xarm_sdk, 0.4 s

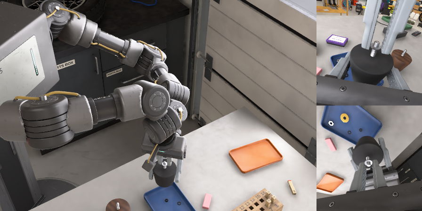R 611 12 159, -6 25 -97, -98 -21 0, 15. L 614 0 101, 29 -91 -28, -95 -30 -1, 66. Base. Camera 914 -672 1063, -32 66 -68, 90 43 0
right.set_servo_cartesian([610.5, 12.5, 158.6, 179.7, 14.8, -77.7])
right.set_gripper_position(115)
left.set_servo_cartesian([614.0, 0.5, 100.7, -178.4, -73.5, -74.1])
left.set_gripper_position(512)
base.move(0.0, 0.0, 0.0)

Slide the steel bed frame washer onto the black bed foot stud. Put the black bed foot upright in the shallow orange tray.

right.set_servo_cartesian([610.1, 12.3, 144.9, 179.7, 14.8, -77.7])
right.set_gripper_position(0)
left.set_servo_cartesian([614.0, 0.7, 101.2, -178.5, -73.6, -74.1])
left.set_gripper_position(437)
base.move(0.1, 0.0, 0.0)
